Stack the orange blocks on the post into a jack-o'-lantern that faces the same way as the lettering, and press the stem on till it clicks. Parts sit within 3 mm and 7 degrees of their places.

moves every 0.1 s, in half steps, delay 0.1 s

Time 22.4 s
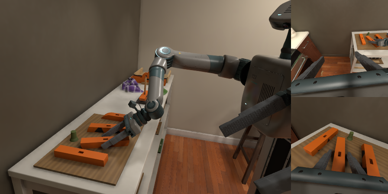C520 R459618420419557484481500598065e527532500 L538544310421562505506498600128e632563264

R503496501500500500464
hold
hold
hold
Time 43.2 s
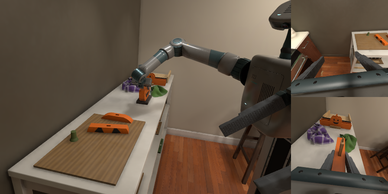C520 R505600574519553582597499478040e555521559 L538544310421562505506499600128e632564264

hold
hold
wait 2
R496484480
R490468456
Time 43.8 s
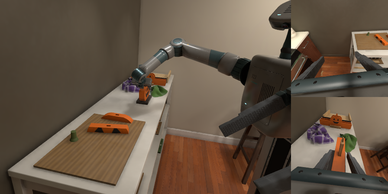C520 R505600574519554582597499478062e555521559 L538544310421562505506498600128e632564264

R483450425
R481440408500498500500
R475440400498490501500
R471446400496480502500e475458450
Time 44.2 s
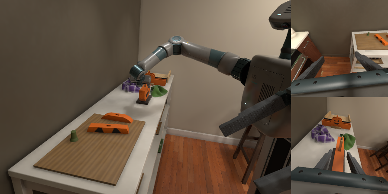C520 R502592561518554582598499479062e551518554 L538544310421562505506499600128e632564264

R470458404492468501500
R467466406490460502500
R467472407489456500500
R466474408489454500500
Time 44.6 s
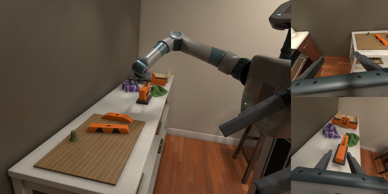C520 R497585546505557582600499495062e548511547 L538544310421562505506498600128e632564264

R466474408488454498500
R467476406488454498500
R467478406488454497500e497472477
R468482405488454497500
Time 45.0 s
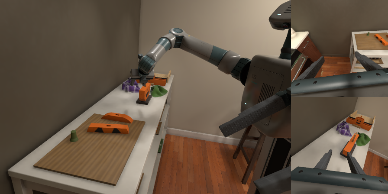C520 R491580528481563575597499526062e548506543 L538544310421562505506498600128e632564264

R468488405488454497500
R468494405490454496500
R469502407491452495500
R469506407494452496500e488496477
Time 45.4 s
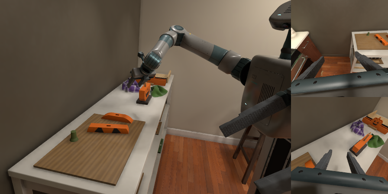C520 R485579511463568563586499551062e547503540 L538544310421562505506498600128e632564264

R471514406497452499500e484500472
R469518407499452503500e480504469
R471528406501452502500e478512468
R472534408501452502503e478518473
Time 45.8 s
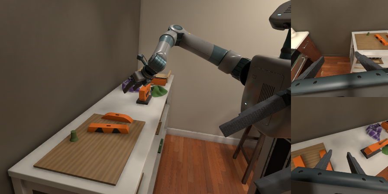C520 R480581496449569551570499571062e544503535 L538544310421562505506498600128e632564264

R472542408501452502500e477524471
R472544408500452504500
R474546407500452504500
R473546405500452504500
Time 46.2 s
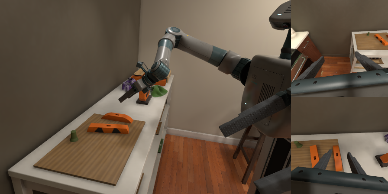C520 R474589477435568533544499590065e540506530 L538544310421562505506498600128e632564264

R473546405500452504500e479532476
R474544407500452504500
R479540415499456503500
R482536427499462503500
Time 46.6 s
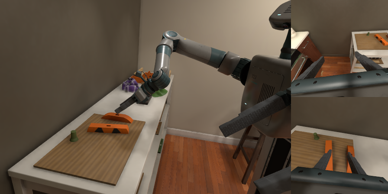C520 R470597460427566514517499598065e537511525 L538544310421562505506498600128e632564264

R487526445499470503500e490524491
R493520462499478503500e492516492
R496508480
hold
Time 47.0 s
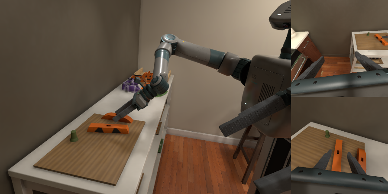C520 R467602451425566501500499600065e535516523 L538544310421562505506498600128e632564264

hold
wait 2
R503498501
R500502500
R489514500
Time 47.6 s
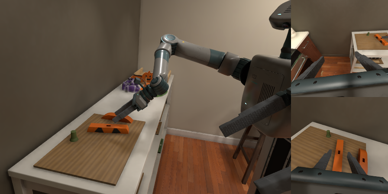C520 R467602450424566500499500600065e535516523 L538544310421562505506498600128e632564264

R477528501
R467542503499498498500
R462548503
R467550503e489540489
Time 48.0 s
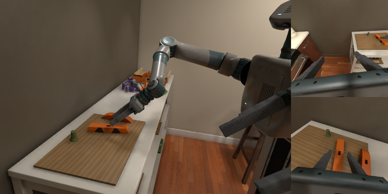C520 R463607450425566499499500600065e533520522 L538544310421562505506498600128e632564264

R472546501498500501500e489536483
R479542502e490530482
R483536501e492530486
R490524502
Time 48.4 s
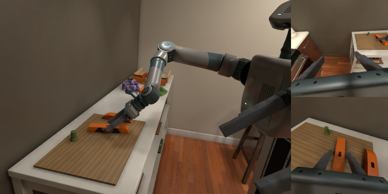C520 R458616450425566499499500600065e532526520 L538544310421562505506498600128e632564264

hold
hold
R503498501500500500464
hold
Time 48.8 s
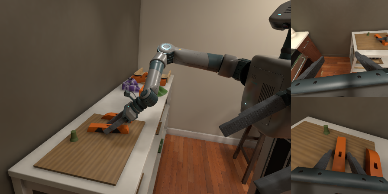C520 R457618450425566499499500600065e531528519 L538544310421562505506498600128e632564264

hold
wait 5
R502500504
R502500506
hold
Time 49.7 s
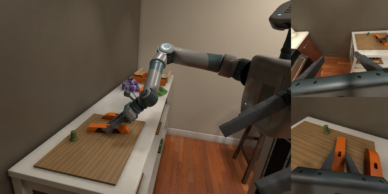C520 R457618450425566499499500600039e531528519 L538544310421562505506498600128e632564264

hold
hold
R503476501
R503450503
R505418511500498500500e514446518
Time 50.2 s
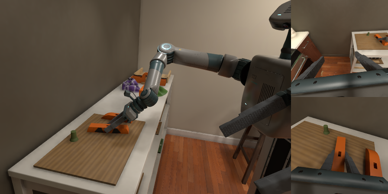C520 R457618450425566499499500600039e531528519 L538544310421562505506498600128e632564264

R510406524500494500500e525434537
R522412552500484500500e543438577
R533428579500472500500e565472627
R541444602498466501500e586490657
